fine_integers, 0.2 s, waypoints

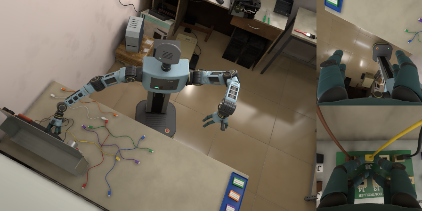R 450 -786 82, 81 -30 -50, 36 93 3, 10, tips 19 -13 129, 19 14 130, -19 3 130, -19 -5 130. L 454 299 461, 0 0 -100, 0 -100 0, 112, tips 19 66 131, 19 -66 131, -19 -66 131, -19 66 131. Base. Camera 1012 -143 1730, -46 7 -89, -2 100 8
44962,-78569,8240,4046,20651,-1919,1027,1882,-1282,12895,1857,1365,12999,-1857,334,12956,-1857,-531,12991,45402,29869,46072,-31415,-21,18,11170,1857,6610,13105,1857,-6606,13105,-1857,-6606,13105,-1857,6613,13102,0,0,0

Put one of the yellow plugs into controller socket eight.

45411,-78807,8141,3935,20594,-1887,0,1867,2067,10541,1857,-3436,8201,-1857,-4035,7878,-1857,3954,7997,45441,29843,46069,-31419,-21,18,11170,1857,6610,13105,1857,-6606,13105,-1857,-6606,13105,-1857,6614,13102,-2,3,-3
